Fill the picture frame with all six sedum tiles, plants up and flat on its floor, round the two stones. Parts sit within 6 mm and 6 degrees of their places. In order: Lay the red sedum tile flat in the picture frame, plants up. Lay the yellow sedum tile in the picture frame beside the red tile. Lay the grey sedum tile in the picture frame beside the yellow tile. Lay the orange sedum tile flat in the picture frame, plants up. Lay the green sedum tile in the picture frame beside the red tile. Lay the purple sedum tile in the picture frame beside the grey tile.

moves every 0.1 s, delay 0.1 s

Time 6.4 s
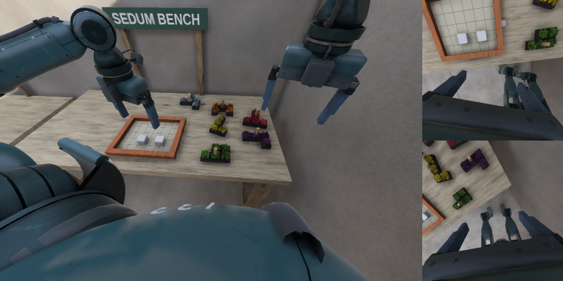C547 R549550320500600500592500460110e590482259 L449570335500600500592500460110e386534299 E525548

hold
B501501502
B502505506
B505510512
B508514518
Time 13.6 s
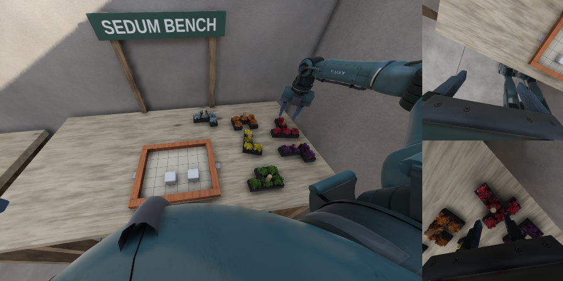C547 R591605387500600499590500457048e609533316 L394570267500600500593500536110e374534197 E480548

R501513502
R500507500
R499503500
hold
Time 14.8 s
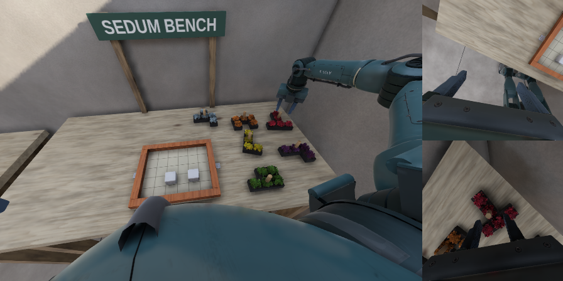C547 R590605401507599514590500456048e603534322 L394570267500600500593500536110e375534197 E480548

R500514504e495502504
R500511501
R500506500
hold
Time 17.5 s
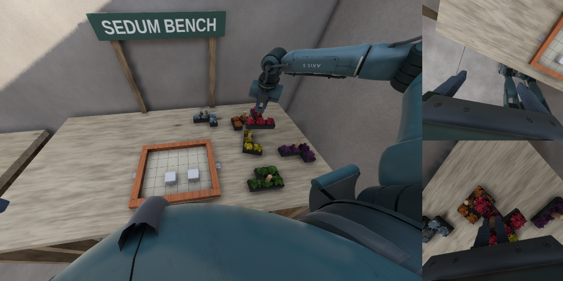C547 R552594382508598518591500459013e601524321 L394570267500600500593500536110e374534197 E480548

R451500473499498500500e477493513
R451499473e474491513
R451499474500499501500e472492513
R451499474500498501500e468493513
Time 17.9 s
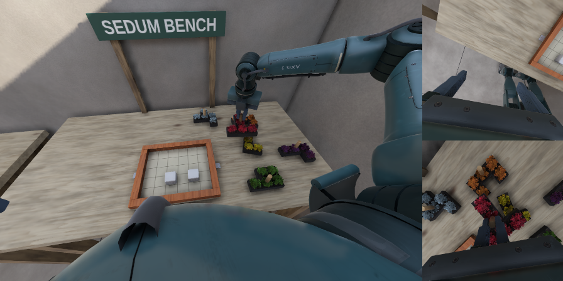C547 R531594370508598518592499461013e590521327 L394570267500600500593500536110e374534197 E480548

R451500474
R451500474500498500500
R451499474
R451499473499499501500
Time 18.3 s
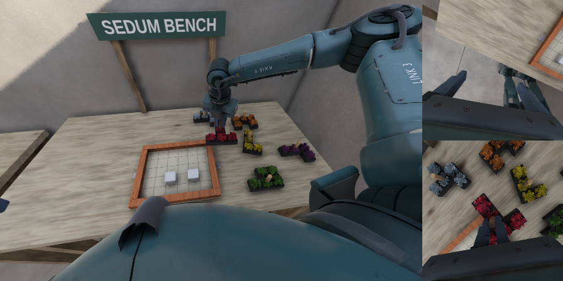C547 R509594358508598518593500464013e575518332 L394570267500600500593500536110e374534197 E480548

R451500473499498501500e456496505
R451501474500498500500
R454502476
R458505478500499500500
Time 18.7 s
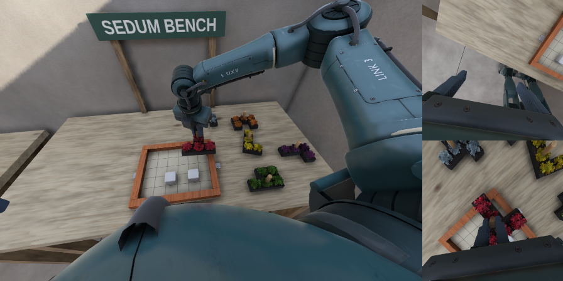C547 R487594346507598518594500466013e555517334 L394570267500600500593500536110e374534197 E480548

R469509483500498501500
R481512489
R492512495
R498510499
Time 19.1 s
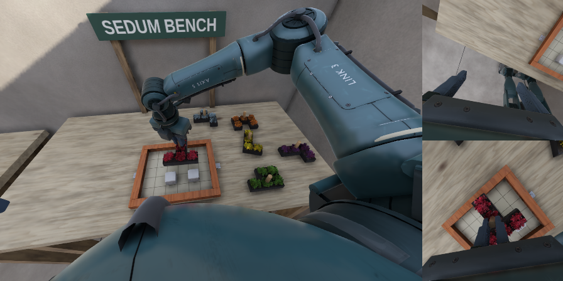C547 R473598338506598518594500467013e541520333 L394570267500600500593500536110e375534197 E480548

R500506500
hold
hold
hold
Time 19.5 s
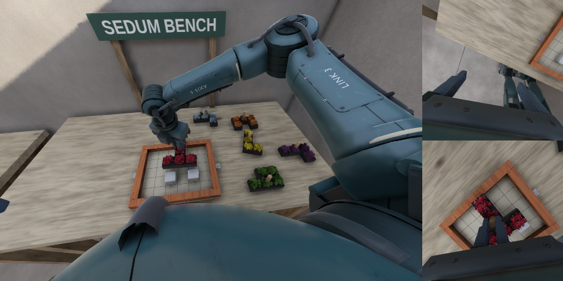C547 R473601338506598518595500467013e540522334 L394570267500600500593500536110e374534197 E480548

R501503502
R502507503
R502509502500499500500
R501509501
R500510500
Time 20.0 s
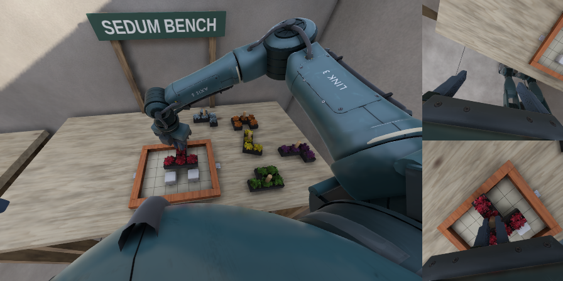C547 R473604339506598518595500468013e540523334 L394570267500600500593500536110e374534197 E480548

R499510499
R500511499
R501513501
R500513501
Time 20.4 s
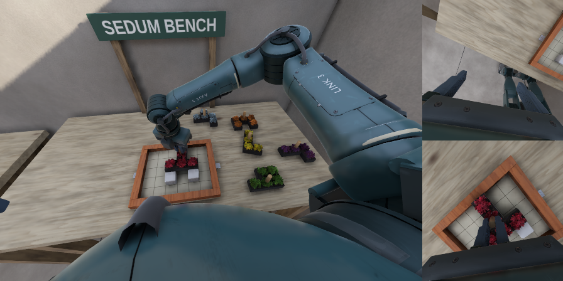C547 R473609338506598518595500468013e539526334 L394570267500600500593500536110e374534197 E480548

R500511500e495502499
R500506500e496499499
Re498502500
hold
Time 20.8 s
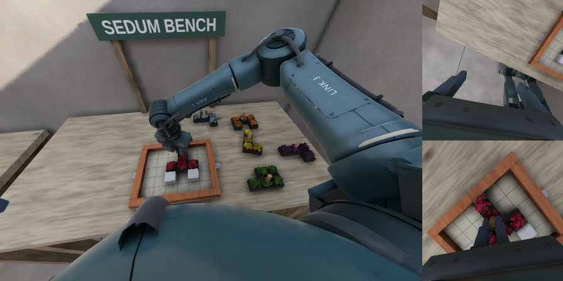C547 R473612339506598519595500468013e538527335 L394570267500600500593500536110e374534198 E480548

hold
R500506501499500500512
hold
R500506501500500500500
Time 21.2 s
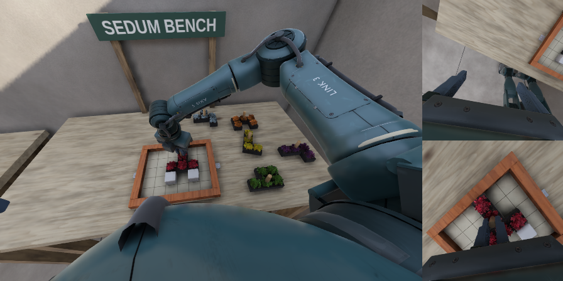C547 R473612339506598518595500468014e538527335 L394570267500600500593500536110e374534198 E480548

hold
R500497499
R500489499
R500481500
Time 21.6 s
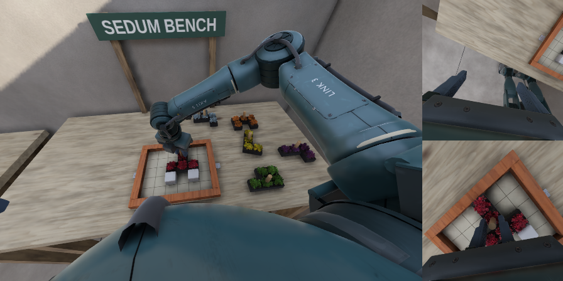C547 R473613339506598518595500468025e538528334 L394570267500600500593500536110e374534197 E480548

R500478500
R502479501500500500523
R511487504499502500500
R522496507498504500500
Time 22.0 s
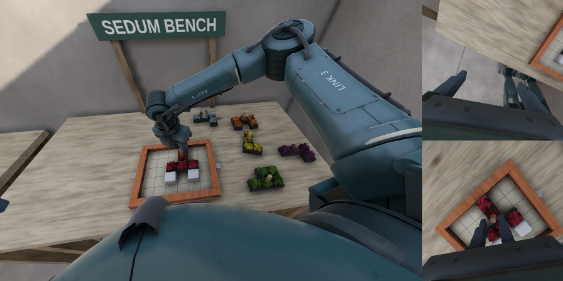C547 R473604339506598518595501468025e540523334 L394570267500600500593500536110e375534197 E480548

R535500512497505501500
R546500516497507501500
R552501518497508501500
R552501518496508501500
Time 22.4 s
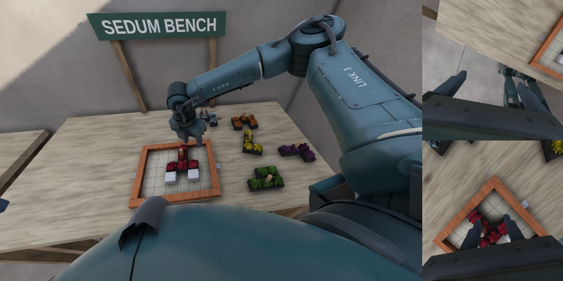C547 R488603344506599514592500461048e555522335 L394570267500600500593500536110e375534197 E480548

R553500518496508502500e549501492
R553500518497508502500e548500488
R553500518497508502500e547503485
R553500518496509501500
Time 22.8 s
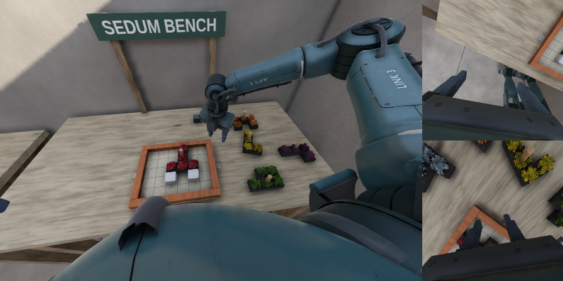C547 R511603352504600508586501449048e578523332 L394570267500600500593500536110e374534197 E480548

R553500518497509501500
R551502518497508502500
R545505516497507502500
R537509513498506501500
